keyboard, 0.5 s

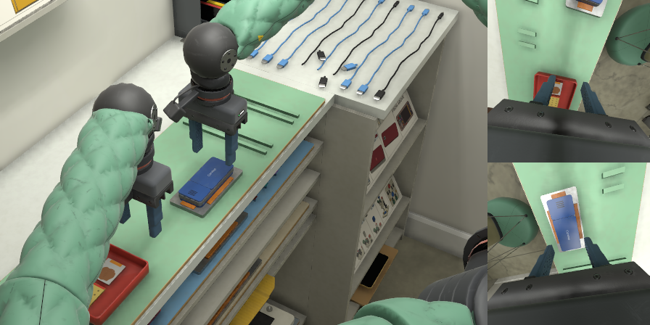R -52 822 977, 0 100 0, -86 -1 52, 58. L -162 811 793, 0 100 0, 86 0 -51, 50. Camera 901, 0 66 75, 100 0 0

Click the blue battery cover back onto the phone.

R> d10 r42 w17 x1
